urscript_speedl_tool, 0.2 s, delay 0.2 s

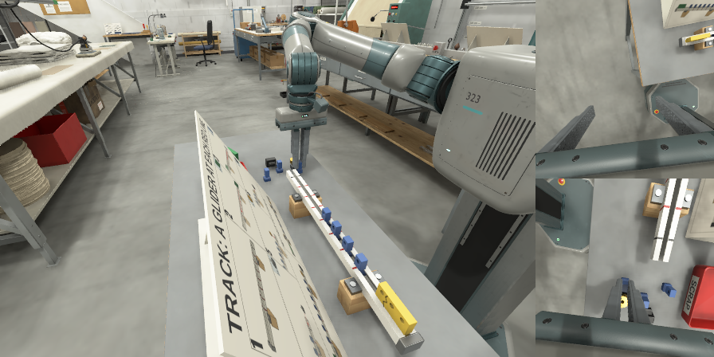R 81 376 649, 0 100 0, -96 0 -28, 11. L 355 176 -29, 0 100 0, -23 0 97, 128. Base. Camera 416, -2 55 83, 100 3 0

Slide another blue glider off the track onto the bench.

speedl(in_tool([0.000, 0.000, 0.000, 0.00, 0.00, 0.00]), a=5) # right
rq_move(254) # right
speedl(in_tool([0.000, 0.000, 0.000, 0.00, 0.00, 0.00]), a=5) # left
rq_move(0) # left
set_base([0.000, 0.000, 0.00])
